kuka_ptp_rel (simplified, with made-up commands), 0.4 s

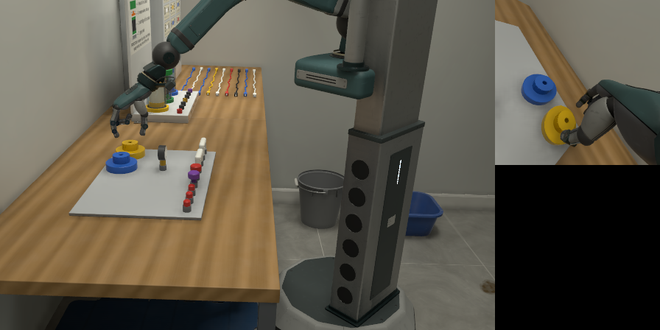R joints -66 61 73 9 0, 339 652 77, 0 0 -100, 41 91 0, 36, tips 15 12 124, 15 82 125, 7 44 74. Torso joints 727. Base. Camera -828 1379 518, 65 -67 -37, -71 -70 3

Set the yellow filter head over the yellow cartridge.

PTP_REL {A1 0.01, A2 2.93, A3 -1.72, A4 -1.23, A5 -0.01}
GRIP(35.0)
SET_thumb({thumb_x -0.1, thumb_y 2.0, thumb_z 0.0})
SET_index({index_x 0.0, index_y -1.8, index_z 0.0})
